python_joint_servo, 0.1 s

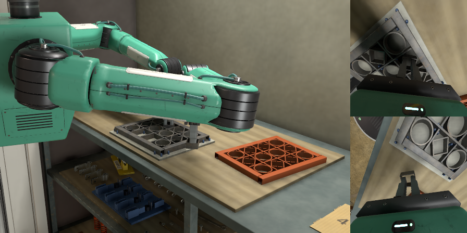R joints 82 25 -93 107 -98 86 -69, 509 -36 932, -1 0 -100, 48 88 0, 12. L joints 86 48 -101 115 -99 78 133, 513 209 906, 1 0 -100, 91 -42 1, 13. Torso joints 659. Base. Camera 50 -1122 1422, 33 89 -33, 94 -34 1
right.servo_j([1.435, 0.435, -1.615, 1.865, -1.715, 1.507, -1.205])
right.gripper.move(0.012)
left.servo_j([1.494, 0.840, -1.761, 2.000, -1.736, 1.368, 2.315])
left.gripper.move(0.013)
torso.move(0.659)
base.move(0.000, 0.000, 0.000)

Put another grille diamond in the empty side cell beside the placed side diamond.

right.gripper.move(0.015)
left.servo_j([1.486, 0.838, -1.764, 1.995, -1.745, 1.361, 2.316])
left.gripper.move(0.016)
